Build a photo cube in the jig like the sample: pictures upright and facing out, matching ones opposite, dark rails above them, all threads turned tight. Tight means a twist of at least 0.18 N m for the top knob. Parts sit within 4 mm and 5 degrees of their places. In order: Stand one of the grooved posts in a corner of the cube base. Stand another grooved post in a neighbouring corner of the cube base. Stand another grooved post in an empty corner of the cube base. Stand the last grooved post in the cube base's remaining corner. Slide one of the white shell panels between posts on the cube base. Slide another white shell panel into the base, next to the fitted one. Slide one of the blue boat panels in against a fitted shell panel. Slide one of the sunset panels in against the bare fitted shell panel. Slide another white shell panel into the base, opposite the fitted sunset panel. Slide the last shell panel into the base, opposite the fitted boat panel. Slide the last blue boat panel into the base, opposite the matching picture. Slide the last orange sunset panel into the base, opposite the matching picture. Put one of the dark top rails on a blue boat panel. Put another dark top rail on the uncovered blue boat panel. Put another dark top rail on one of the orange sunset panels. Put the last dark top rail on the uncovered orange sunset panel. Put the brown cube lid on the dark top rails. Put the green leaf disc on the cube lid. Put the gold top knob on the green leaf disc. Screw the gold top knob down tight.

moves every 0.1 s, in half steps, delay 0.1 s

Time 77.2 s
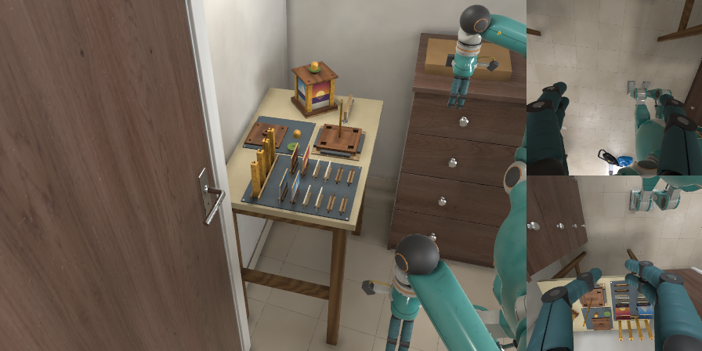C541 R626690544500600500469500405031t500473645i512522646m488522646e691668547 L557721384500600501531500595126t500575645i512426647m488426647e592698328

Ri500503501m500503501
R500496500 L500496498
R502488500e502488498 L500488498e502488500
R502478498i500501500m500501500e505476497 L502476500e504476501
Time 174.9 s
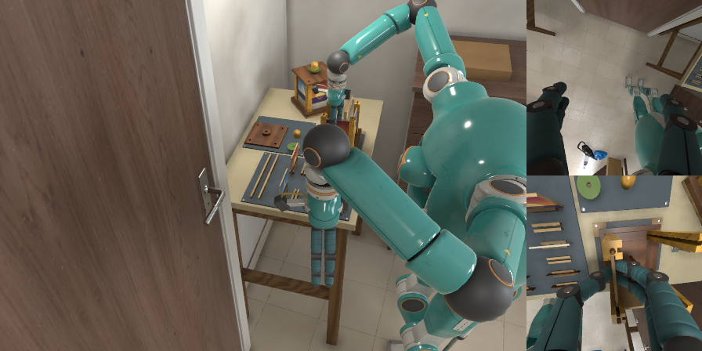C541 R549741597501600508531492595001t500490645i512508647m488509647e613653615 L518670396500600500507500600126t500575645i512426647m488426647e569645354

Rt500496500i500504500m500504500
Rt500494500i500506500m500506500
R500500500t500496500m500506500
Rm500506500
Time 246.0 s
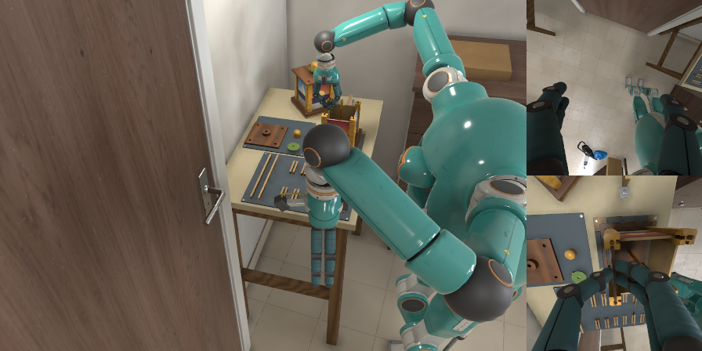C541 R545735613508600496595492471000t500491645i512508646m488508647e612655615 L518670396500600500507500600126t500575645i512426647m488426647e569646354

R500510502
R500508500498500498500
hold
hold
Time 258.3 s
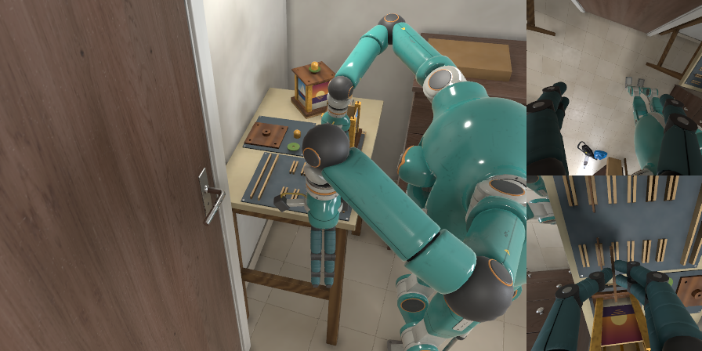C541 R543742562494600505405493530000t500490645i512507646m488507646e592668614 L518670396500600500507500600126t500575645i512426647m488426647e569645354

R543432587
R551436585504500501500
R557442586504500499500
R559448584504500499500e608442467
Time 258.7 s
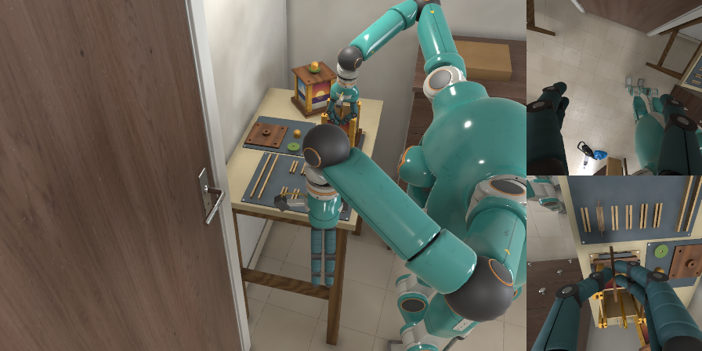C541 R553727581494600507405492530000t500490645i512507646m488507646e615650614 L518670396500600500507500600126t500575645i512426647m488426647e570645354

R557464584504500499500
R553482575
R541508561502500498500
R527530542
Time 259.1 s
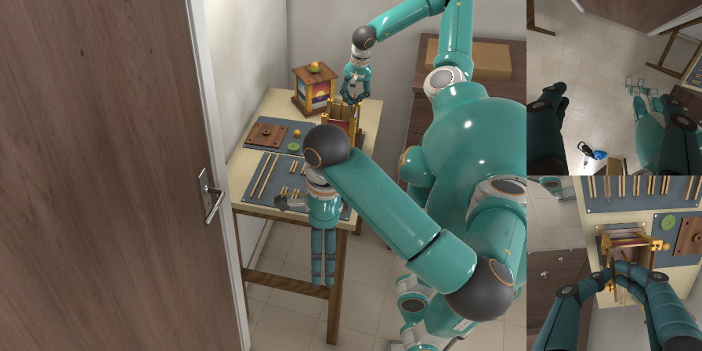C541 R564721598494599509405492529000t500490645i512507646m488507646e636639606 L518670396500600500507500600126t500575645i512426647m488426647e570645354

R514544523
R506544509
R502530502
R500512500
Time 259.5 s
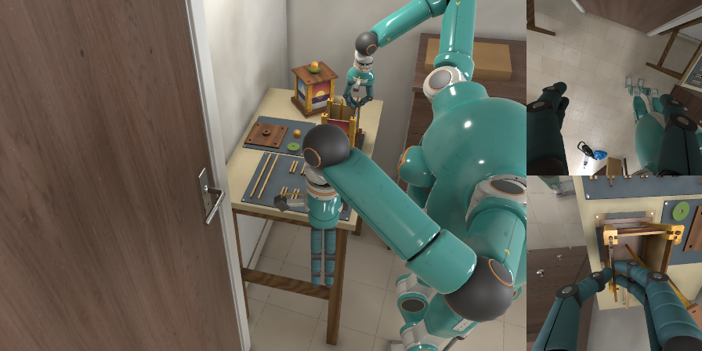C541 R567730602495599510405492529000t500490645i512507646m488507646e637638605 L518670396500600500507500600126t500575645i512426647m488426647e569645354

hold
hold
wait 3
R498504500
R496508497
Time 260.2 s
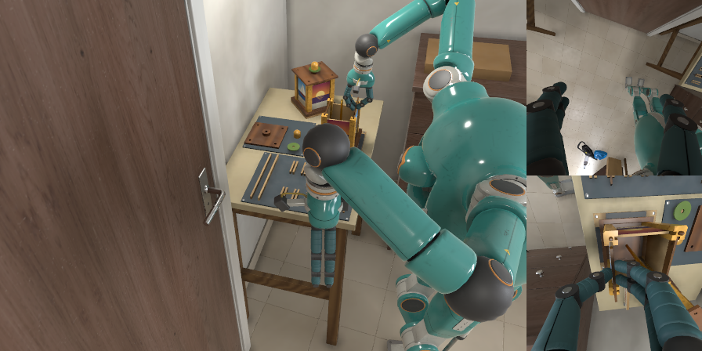C541 R567730602495599510405492529000t500490645i512507646m488507646e637638605 L518670396500600500507500600126t500575645i512426647m488426647e569645354

R496508497
R498506500
R500504500
R500506500
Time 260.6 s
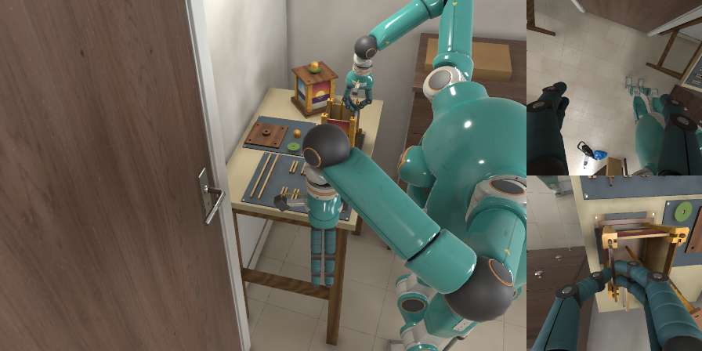C541 R567732602495599510405492529000t500490645i512507646m488507646e636639606 L518670396500600500507500600126t500575645i512426647m488426647e569645354

R501506496
R503506494
R503506496
R500506500
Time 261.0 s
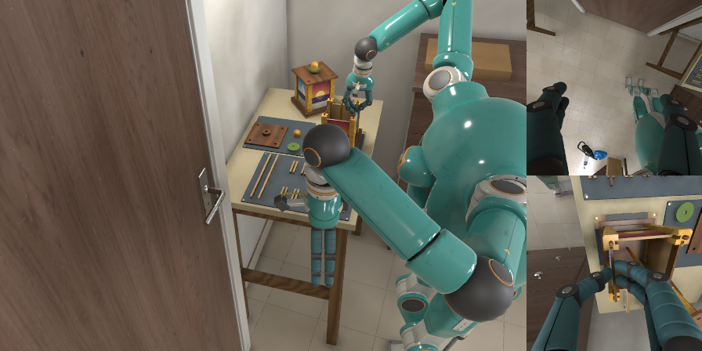C541 R567733601495599510405492529000t500490645i512507646m488507646e635639606 L518670396500600500507500600126t500575645i512426647m488426647e569645354

R500506502498502502500
R499506504495504505500
R499504504493504505500
R501502504493502505500
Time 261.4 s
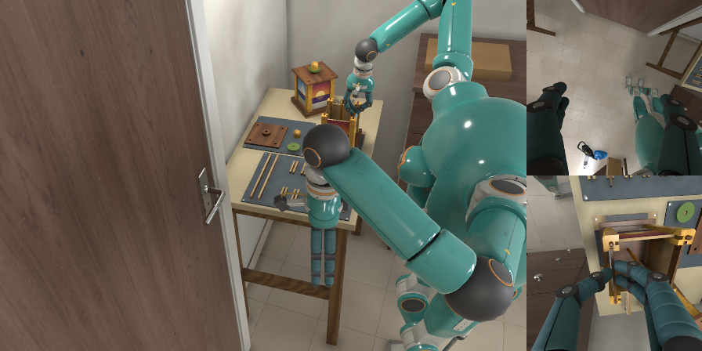C541 R567734602493599508405491531000t500490645i512507646m488507646e635639606 L518670396500600500507500600126t500575645i512426647m488426647e569645354

R500502502
hold
hold
hold
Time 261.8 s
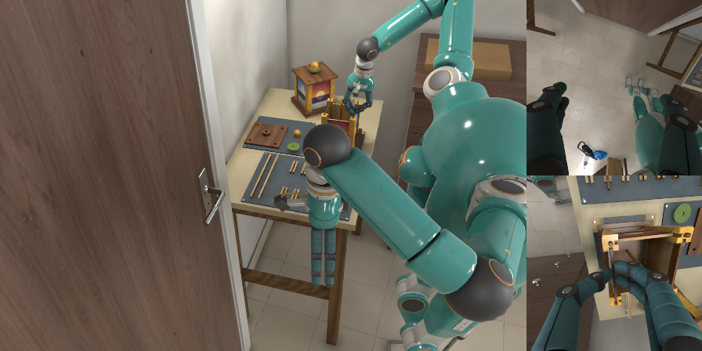C541 R567735602491599505406490532000t500490645i512507646m488507646e636639606 L518670396500600500507500600126t500575645i512426647m488426647e569645354

R500506500
R502510498
R502508498500500502500
hold
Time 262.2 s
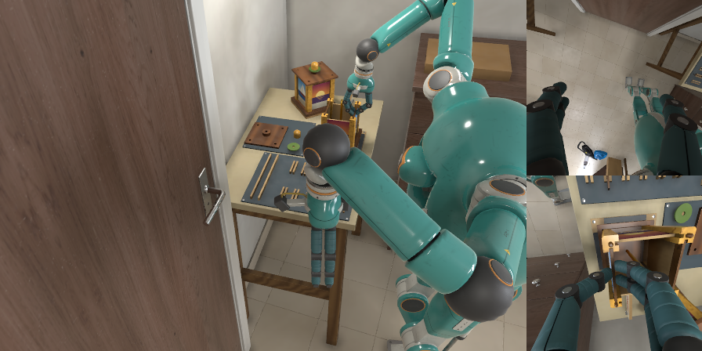C541 R567736602491599505406490532000t500490645i512507646m488507646e636639606 L518670396500600500507500600126t500575645i512426647m488426647e569645354

R500500500
hold
Rt500506498i500496499m500496499
Rt500502499i500499499m500499499
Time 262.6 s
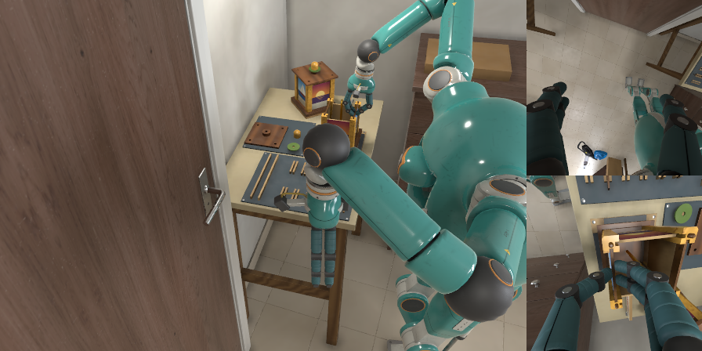C541 R567736602490599505406489532000t500490645i512507646m488507646e636639606 L518670396500600500507500600126t500575645i512426647m488426647e569645354

Rt500499500i500501500m500501500
Rt500498500i500502500m500502500
Rt500496500i500503500m500503500
Ri500503500m500503500
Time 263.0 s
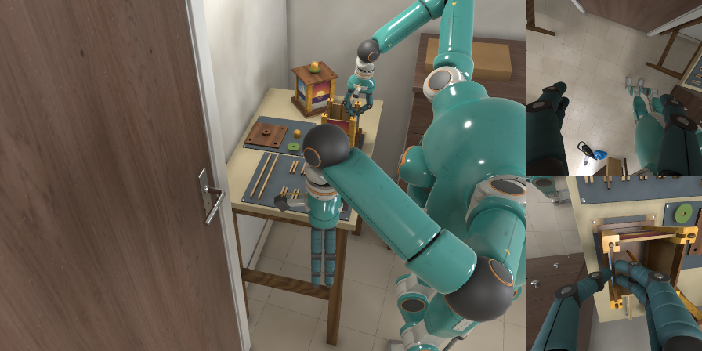C541 R567736602490599505406489532004t500488645i512509647m488510646e636639606 L518670396500600500507500600126t500575645i512426647m488426647e569645354

Ri500505500m500504500
hold
hold
Rt500499500
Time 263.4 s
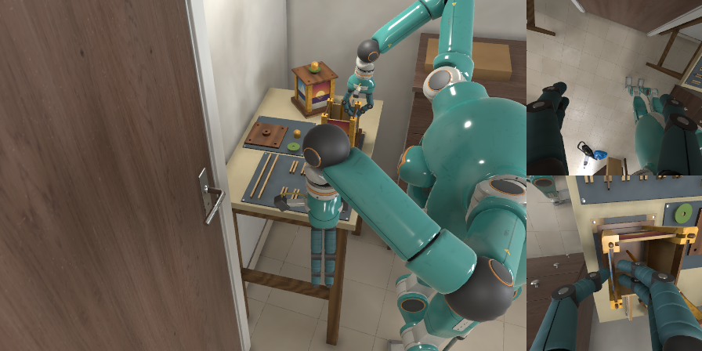C541 R567736602490599505406489532010t500486645i512513647m488513646e636639606 L518670396500600500507500600126t500575645i512426647m488426647e569645354

Rm500501500
Rt500499501
R502496500
R500476498
R499454496
R494444487
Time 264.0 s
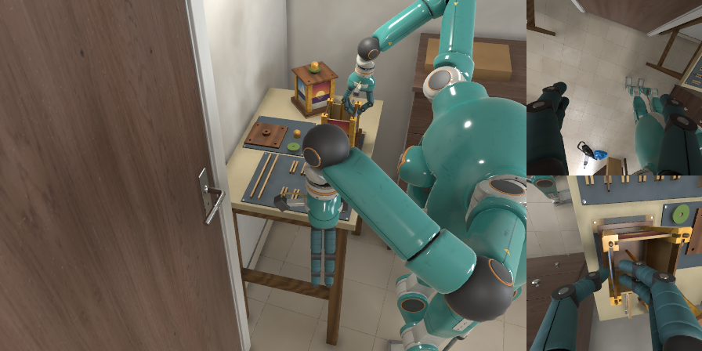C541 R567731602490599505406489532012t500485646i512514647m488514646e639638604 L518670396500600500507500600126t500575645i512426647m488426647e569645354

R485446473e508506501
R474466454498500498500e483516515
R463492438
R456522422498498498500
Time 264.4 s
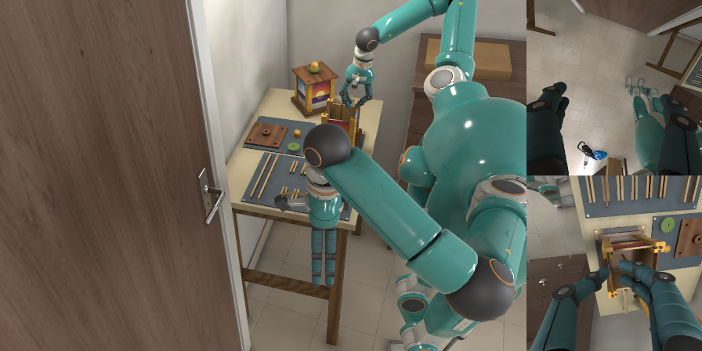C541 R563724594491599505406490532012t500485646i512514647m488514646e639639605 L518670396500600500507500600126t500575645i512426647m488426647e570645354

R455544412498498498500
R462566411498498498500
R469578417
R476586424498498500500
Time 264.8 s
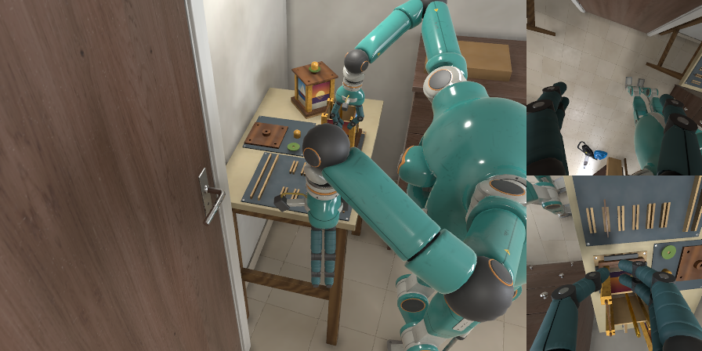C541 R554735576493600504405492531012t500485646i512514647m488514646e619648613 L518670396500600500507500600126t500575645i512426647m488426647e569645354

R480592431
R483594440498500500500
R485590450498500500500e428578495
R492574468
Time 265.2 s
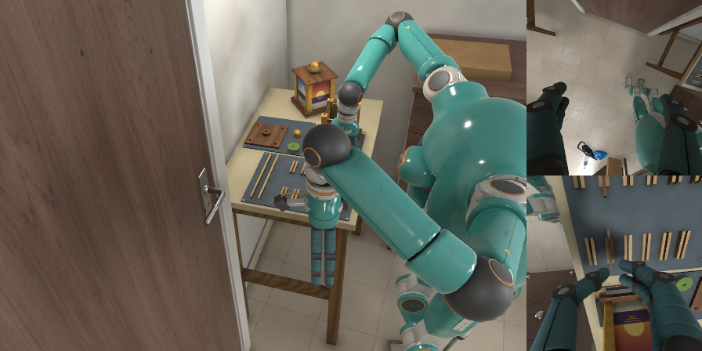C541 R550754562494600503405493530012t500485646i512514647m488514646e599666616 L518670396500600500507500600126t500575645i512426647m488426647e569645354

R497552485
R499528494
R500512498
hold
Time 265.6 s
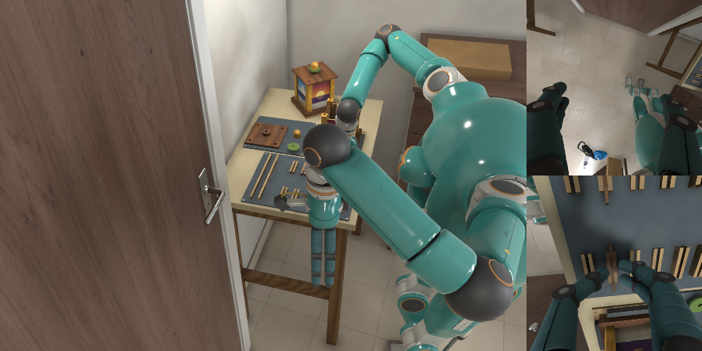C541 R549764558494600502405493530012t500485646i512514647m488514646e591676614 L518670396500600500507500600126t500575645i512426647m488426647e569645354

hold
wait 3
R500510500t500503499i500499500m500499500
R502520500t500506498i500496499m500496499
R502522500t500502499i500499500m500499500
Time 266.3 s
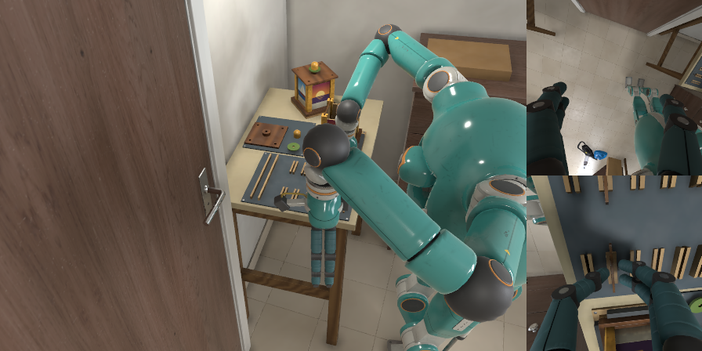C541 R550765558493600502405493530012t500485646i512514647m488514646e591677614 L518670396500600500507500600126t500575645i512426647m488426647e569645354

R500518500t500504499i500497499m500497499
R500512500t500500501i500499500m500499500
Rt500503499i500497499m500497499
R500500500t500498501i500501501m500500501
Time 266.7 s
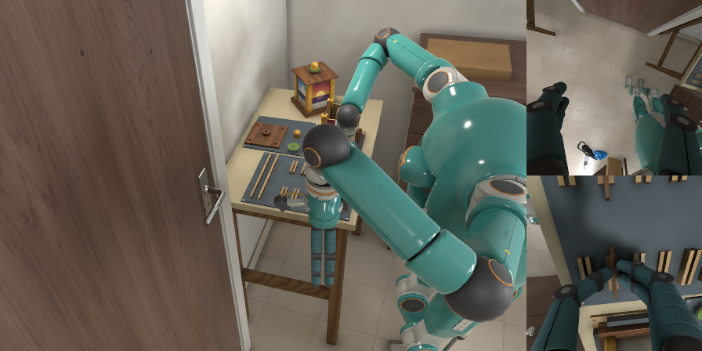C541 R550769559494600502405493530005t500489644i512511646m488511646e591679614 L518670396500600500507500600126t500575645i512426647m488426647e569645354

Rt500497501m500501501
Rt500496502
hold
Rt500502501i500496500m500496500
Rt500505500i500495500m500495500
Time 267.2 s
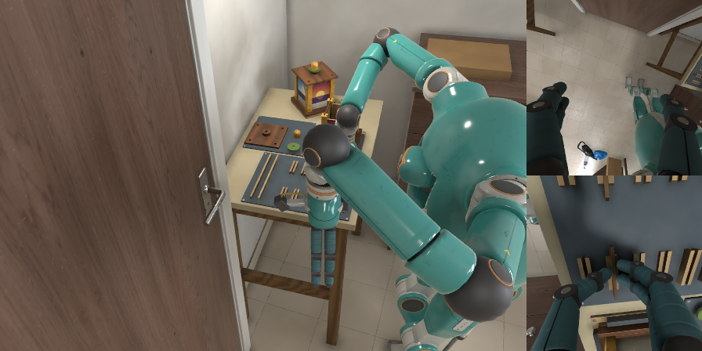C541 R550769559494600502405493530007t500488645i512512647m488511647e591679614 L518670396500600500507500600126t500575645i512426647m488426647e569645354

Rt500506500i500494500m500495500
Ri500497500
Rt500504498i500497498m500497498
R498502500500498500500t500507496i500495497m500494497
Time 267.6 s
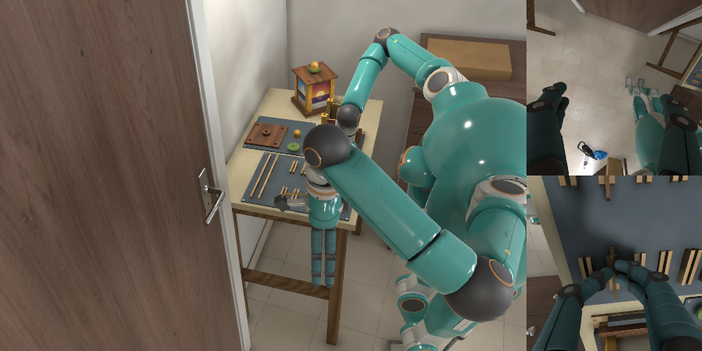C541 R550768558494600502405493530001t500490647i512509648m488509648e591679614 L518670396500600500507500600126t500575645i512426647m488426647e569645354

R498502498
R496502487t500507497i500493498m500493498
R493502474
R490502468
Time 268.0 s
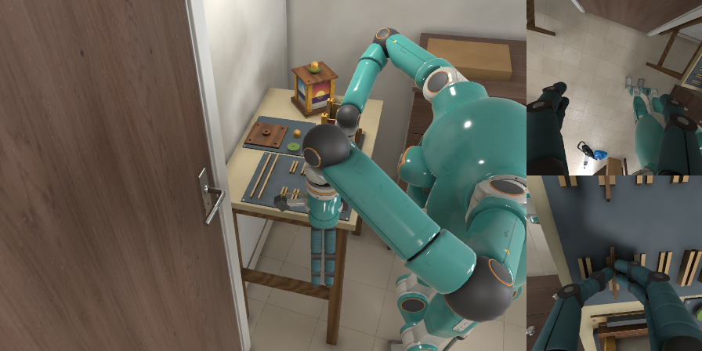C541 R550769558494600502405493529000t500491645i512508647m488508647e590680614 L518670396500600500507500600126t500575645i512426647m488426647e569645354

R488502465
R488502465
R489502470
R495500483
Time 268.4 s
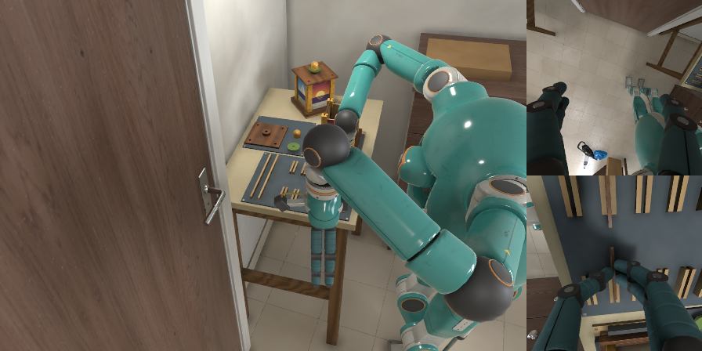C541 R547769551494600502405493529000t500491645i512508647m488508647e584684611 L518670396500600500507500600126t500575645i512426647m488426647e569645354

hold
hold
hold
Rt500504499i500497499m500497499
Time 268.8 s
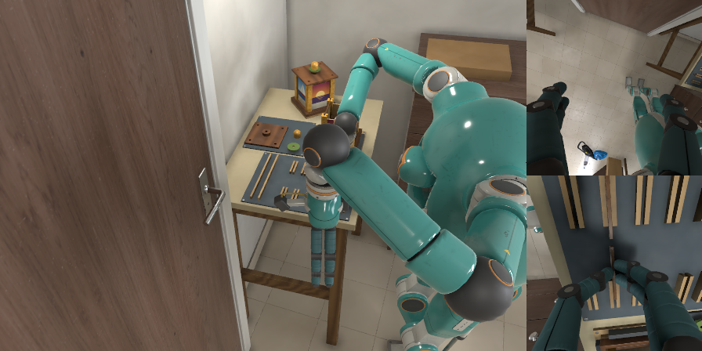C541 R547769548494600502405493529000t500491646i512508647m488508647e582686610 L518670396500600500507500600126t500575645i512426647m488426647e569645354

Rt500499500i500499500m500499500
R500502500t500498500i500502500m500502500
Rt500497500i500503500m500503500
Rt500497500i500504500m500504500
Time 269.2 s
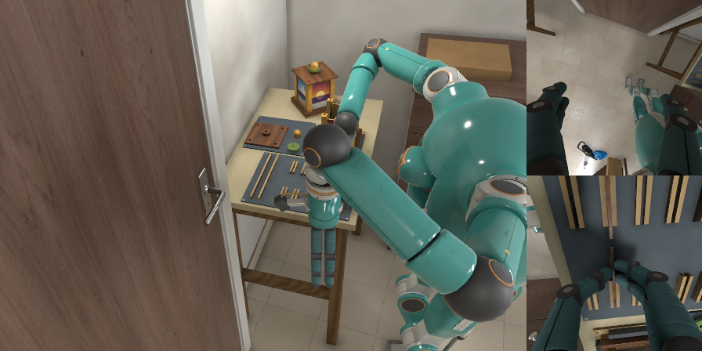C541 R547769548494600502405493529003t500489646i512509647m488509647e582686610 L518670396500600500507500600126t500575645i512426647m488426647e569645354

Rt500495500i500506500m500506500
Rt500497500
Ri500503499m500503499
hold
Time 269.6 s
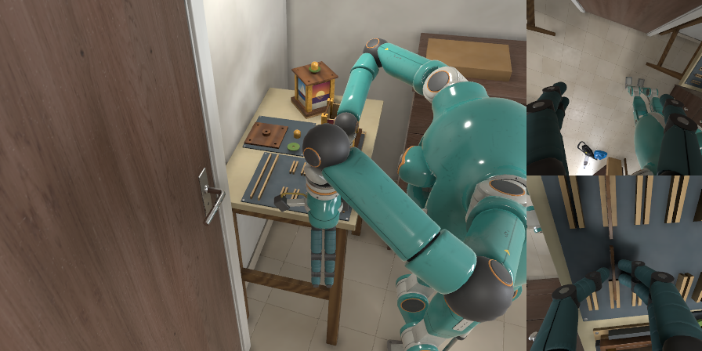C541 R547769549494600502405493529012t500485646i512514647m488514647e582686610 L518670396500600500507500600126t500575645i512426647m488426647e569645354

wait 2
R500502500
R500504500
R500506500
R500506500
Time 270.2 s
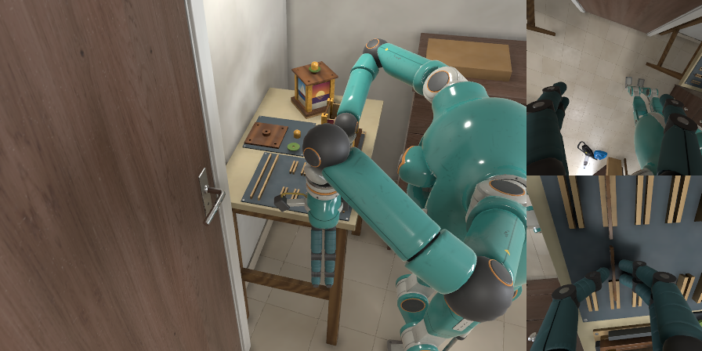C541 R547769548494600502405493529013t500485646i512514646m488515646e582686610 L518670396500600500507500600126t500575645i512426647m488426647e569645354

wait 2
Rt500504500i500496500m500496500
Rt500505500
Ri500495500m500495500
Rt500505500i500495500m500495500
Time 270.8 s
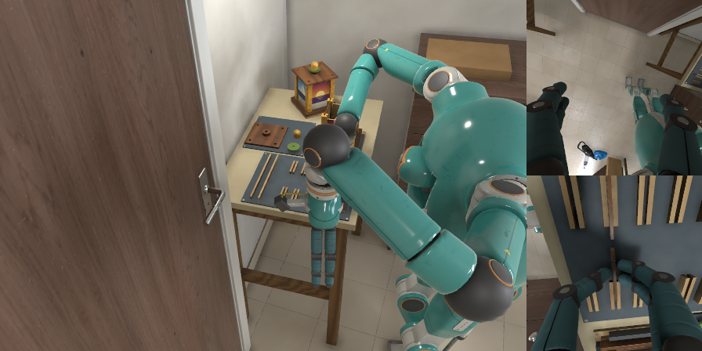C541 R547770548494600502405494529008t500488645i512512647m488512646e582686610 L518670396500600500507500600126t500575645i512426647m488426647e569645354

Rt500505500i500495500m500495500
Rt500500501i500495500m500495500
Rt500502499i500499499m500499499
R498504502t500505497i500497498m500497498
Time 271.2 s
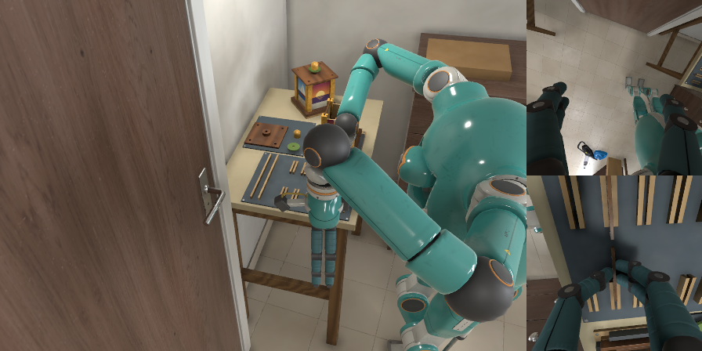C541 R547769548494600502405493529001t500490646i512508647m488508647e582686610 L518670396500600500507500600126t500575645i512426647m488426647e569645354

Rt500509496i500495497m500495497
Rt500509496i500494497m500494497
hold
hold
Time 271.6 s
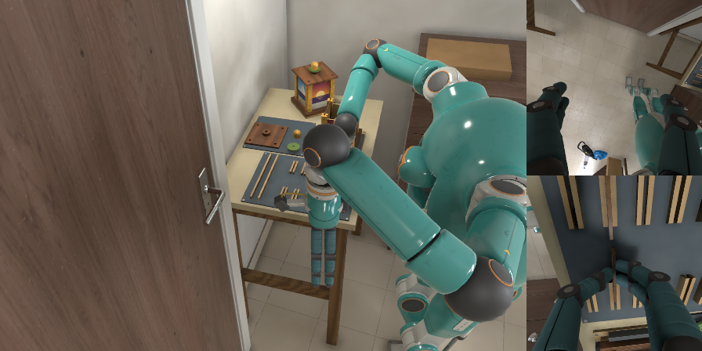C541 R547770548494600502405493529000t500491645i512508646m488508646e582686610 L518670396500600500507500600126t500575645i512426647m488426647e569645354

R500480502
R499456504500504500500m500495498
R500428510498516498500
R502410521499532496500
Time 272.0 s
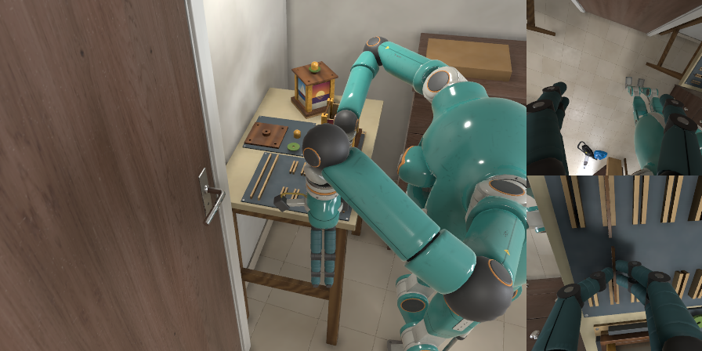C541 R547765549494600502405493530000t500491645i512508646m488508646e583684611 L518670396500600500507500600126t500575645i512426647m488426647e569645354

R502404535499552496500
R501408547499566496500
R502418555501570494500
R501428559501572494500
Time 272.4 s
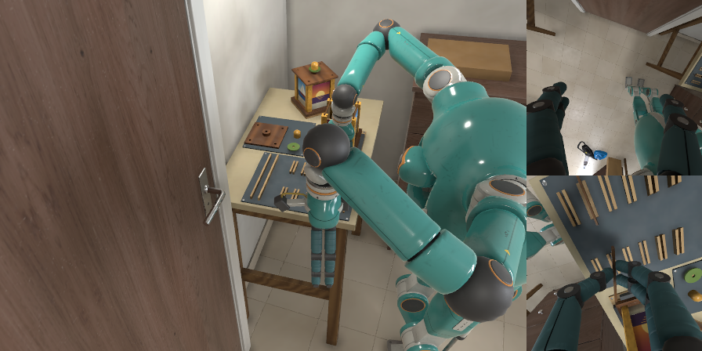C541 R547746556497600503421496561000t500491645i512508646m488508646e591670614 L518670396500600500507500600126t500575645i512426647m488426647e569645354

R501438561501572494500
R500444563503570494500
R501446569505572495500
R504450574505572495500
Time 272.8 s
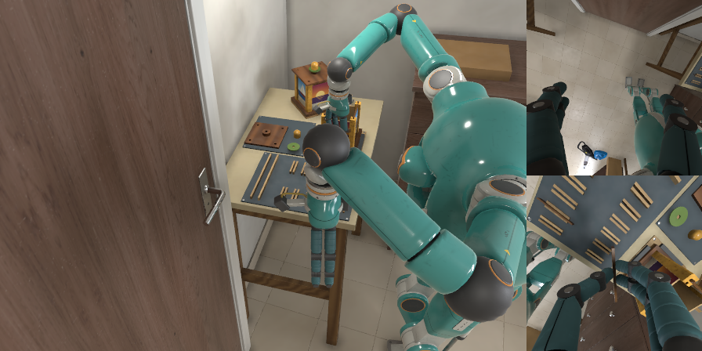C541 R547731569503600504463497593000t500491645i512508646m488508646e601659615 L518670396500600500507500600126t500575645i512426647m488426647e569645354

R507460581505566497500
R508476585507558497500
R510500579507548497500
R508520565505536497500
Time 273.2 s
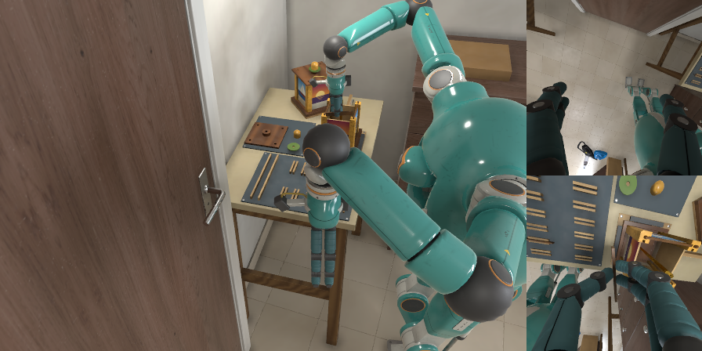C541 R549723586508600505511494599000t500491645i512508646m488508646e611653614 L518670396500600500507500600126t500575645i512426647m488426647e569645354

R504532542502520498500
R503536519
R501524506
R502510502
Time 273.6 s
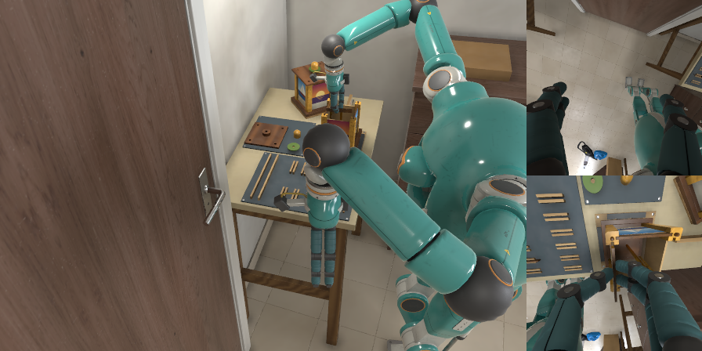C541 R550729596511599505529492595000t500491645i512508646m488508646e613652614 L518670396500600500507500600126t500575645i512426647m488426647e569645354

R500502500
hold
hold
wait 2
R500506498
